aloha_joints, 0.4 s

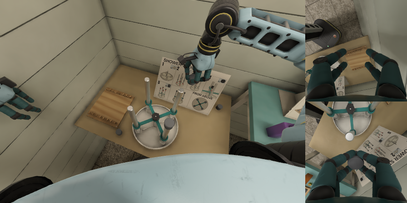R joints 95 63 -84 121 -83 97 -131, 406 -222 389, 2 0 -100, 99 17 2, 2, tips 20 -8 129, 19 10 129, -19 11 130, -19 -13 130. L joints 73 93 -65 118 -85 96 65, 372 408 376, 0 0 -100, 76 65 0, 44, tips 19 30 131, 19 -30 131, -19 -30 131, -19 31 131. Torso joints 734. Base. Camera 119 -10 745, 49 -8 -87, -15 -99 0
[1.278, 1.627, -1.136, 2.059, -1.490, 1.682, 1.143, 0.39, 0.019, 0.030, 0.131, 0.019, -0.030, 0.131, -0.019, -0.030, 0.131, -0.019, 0.031, 0.131, 1.661, 1.091, -1.473, 2.109, -1.456, 1.690, -2.284, 0.01, 0.020, -0.008, 0.129, 0.019, 0.010, 0.129, -0.019, 0.011, 0.130, -0.019, -0.013, 0.130, 0.734, 0.000, 0.000, 0.000]

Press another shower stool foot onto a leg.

[1.279, 1.626, -1.134, 2.060, -1.489, 1.683, 1.144, 0.40, 0.019, 0.030, 0.131, 0.019, -0.031, 0.131, -0.019, -0.031, 0.131, -0.019, 0.031, 0.131, 1.698, 0.990, -1.469, 2.160, -1.393, 1.700, -2.188, 0.00, 0.018, 0.008, 0.120, 0.019, -0.016, 0.114, -0.019, -0.017, 0.113, -0.019, 0.016, 0.113, 0.734, 0.000, 0.000, 0.000]
